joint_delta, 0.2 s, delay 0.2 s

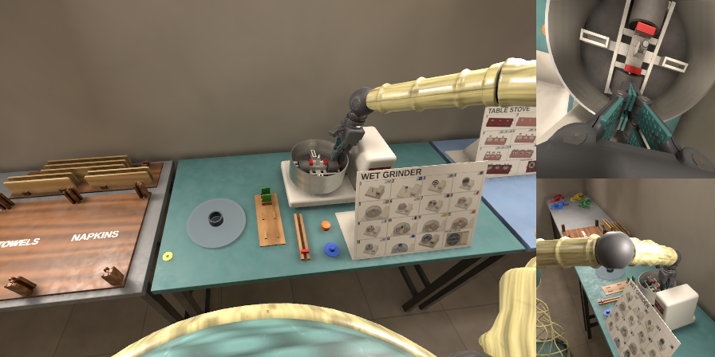R joints 117 47 40 93 -64 -56 -60, 791 -356 1005, 1 14 -99, 100 -2 1, 0. Torso joints 766. Base. Camera 130 -10 1615, 69 -8 -72, -12 -99 0

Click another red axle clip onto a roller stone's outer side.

R531498502509519474502522 B500500500
